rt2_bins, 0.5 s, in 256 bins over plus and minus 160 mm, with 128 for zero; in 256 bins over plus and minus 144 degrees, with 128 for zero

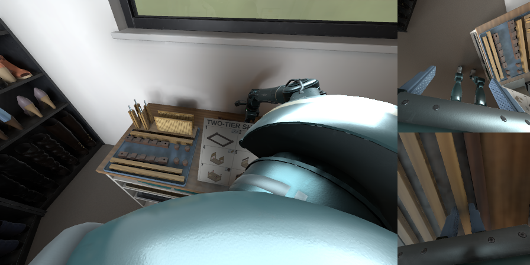R 342 -684 36, 0 0 -100, 60 -80 0, 21. L 526 169 436, 0 0 -100, 0 -100 0, 110. Base. Head -42 47. Camera 88 -53 614, 51 -46 -73, -67 -74 0

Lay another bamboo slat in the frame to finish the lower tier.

0 129 129 126 128 128 128 255 128 128 128 128 128 128 0 128 128 128 128 128
